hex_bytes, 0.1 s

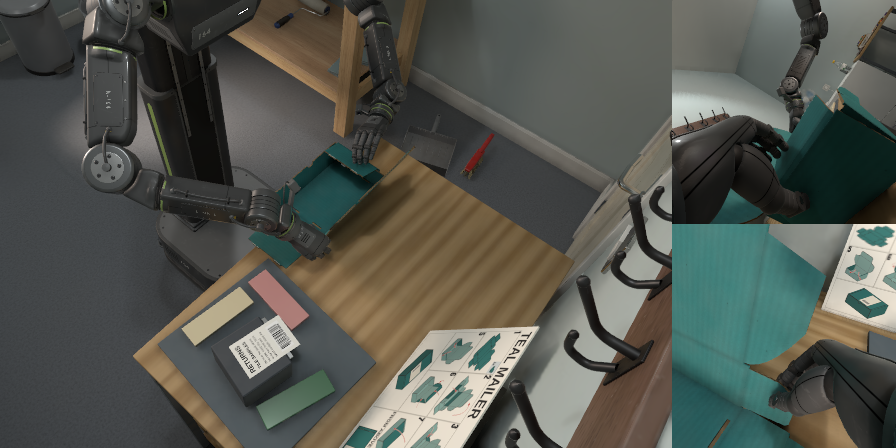R 36 1006 635, 22 86 46, 81 10 -58, 0, tips 13 32 105, 18 45 106, 4 44 106, -11 43 103, -23 43 92. L 132 978 860, -10 67 -73, 45 69 57, 51, tips 12 -8 105, 18 -71 105, 3 -71 105, -11 -71 103, -23 -74 92. Base. Camera 1868, 6 83 56, 100 -7 0

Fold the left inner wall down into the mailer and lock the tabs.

800800800800800800FFF8078287E37FA7EF7F28008008008008008008008008008008008008008008005FF800800800800800800800800800800800800800800800800800800
